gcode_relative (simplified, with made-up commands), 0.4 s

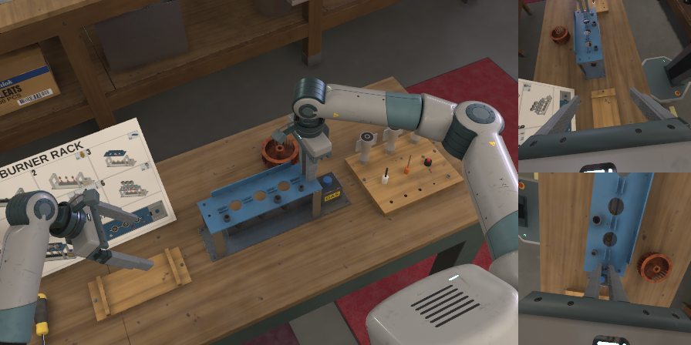R 676 -146 135, 0 0 -100, 100 3 0, 15. L 633 297 196, 0 -56 -83, -100 0 0, 120. Base. Camera -32 235 1162, 58 -21 -78, -41 -91 -6

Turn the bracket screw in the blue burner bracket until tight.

T1 G91 G1 X0.5 Y0.3 Z0.3 A0.0 B0.0 C24.6 S15.1
